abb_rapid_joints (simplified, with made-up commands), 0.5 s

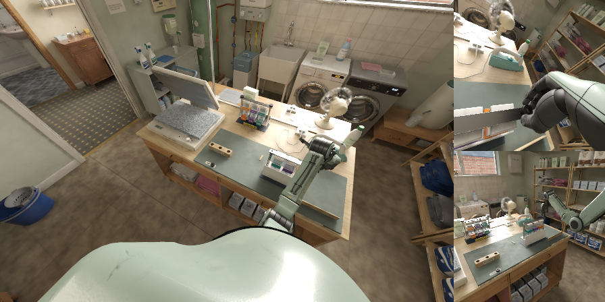R joints 6 28 91 -18 -87 27, 730 -118 252, 1 0 -100, 80 -60 1, 20, tips 18 35 148, 32 73 150, 9 75 150, -13 49 75. Torso joints 830. Base. Camera 95 41 944, 54 33 -78, 53 -85 0
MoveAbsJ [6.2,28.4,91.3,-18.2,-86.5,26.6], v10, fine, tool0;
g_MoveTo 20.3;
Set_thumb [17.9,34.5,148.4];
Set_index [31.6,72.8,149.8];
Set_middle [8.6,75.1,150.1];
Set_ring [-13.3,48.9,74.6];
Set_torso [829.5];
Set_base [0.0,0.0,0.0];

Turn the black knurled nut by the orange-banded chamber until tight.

MoveAbsJ [3.4,30.6,87.4,-27.0,-91.0,41.6], v80, fine, tool0;
g_MoveTo 4.5;
Set_thumb [24.2,65.4,137.4];
Set_index [28.6,58.7,144.8];
Set_middle [7.5,58.9,143.1];
Set_ring [-13.3,50.4,68.7];
Set_base [-0.1,0.0,0.0];
